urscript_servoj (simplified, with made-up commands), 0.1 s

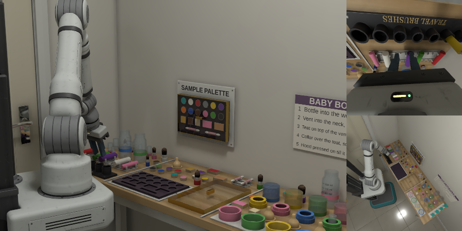R joints -62 29 126 -67 11 -79, 325 420 62, 31 23 -92, -44 89 7, 27. Torso joints 527. Base. Camera -371 -1378 613, 48 85 -21, 87 -50 0
servoj([-1.0849, 0.5096, 2.1979, -1.1703, 0.1873, -1.3724])
rq_move(192)
set_torso([0.527])
set_base([0.000, 0.000, 0.0000])

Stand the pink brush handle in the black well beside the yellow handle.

servoj([-1.0317, 0.5153, 2.1536, -0.5783, 0.2194, -1.9885])
set_base([0.000, 0.000, 0.0007])
